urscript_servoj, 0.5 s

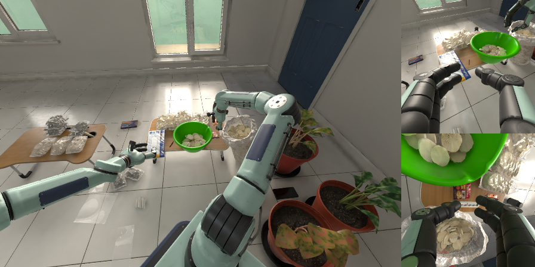R joints 90 45 62 87 123 -56 -135, 477 -783 383, 27 -22 -94, 72 -60 35, 30, tips 0 -27 176, 15 26 178, -15 25 178. L joints -3 69 43 100 36 -18 0, 596 -314 449, 33 -80 -50, -92 -38 0, 30, tips 0 27 177, 15 -26 178, -15 -25 178. Torso joints 7. Camera 23 -64 1098, 46 -55 -69, -77 -64 0
servoj([1.5717, 0.7820, 1.0810, 1.5118, 2.1542, -0.9818, -2.3582]) # right
rq_move(204) # right
set_thumb([0.000, -0.027, 0.176]) # right
set_index([0.015, 0.026, 0.178]) # right
set_middle([-0.015, 0.025, 0.178]) # right
servoj([-0.0493, 1.1983, 0.7426, 1.7455, 0.6289, -0.3205, 0.0068]) # left
rq_move(205) # left
set_thumb([0.000, 0.027, 0.177]) # left
set_index([0.015, -0.026, 0.178]) # left
set_middle([-0.015, -0.025, 0.178]) # left
set_torso([0.007])

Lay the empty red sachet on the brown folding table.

servoj([1.6158, 0.6326, 1.1927, 1.4563, 2.4027, -1.1533, -2.4288]) # right
servoj([-0.0497, 1.1979, 0.7423, 1.7458, 0.6296, -0.3218, 0.0074]) # left
